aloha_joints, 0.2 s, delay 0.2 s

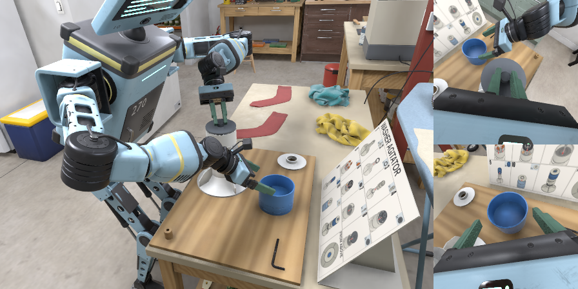R joints 114 53 -111 115 -151 32 65, 575 -167 881, 66 43 -61, 54 -84 0, 110. L joints 118 27 -90 128 -122 53 47, 416 -68 1010, 34 -66 -67, -90 -44 -2, 20. Torso joints 408. Camera 698 -890 1443, -29 81 -51, 95 31 -5
[2.068, 0.476, -1.571, 2.228, -2.131, 0.933, 0.827, 0.18, 1.994, 0.924, -1.940, 2.001, -2.637, 0.560, 1.141, 1.00, 0.408]

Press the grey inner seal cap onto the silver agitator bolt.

[2.054, 0.475, -1.577, 2.226, -2.148, 0.931, 0.828, 0.08, 1.994, 0.924, -1.940, 2.000, -2.637, 0.559, 1.141, 1.00, 0.408]
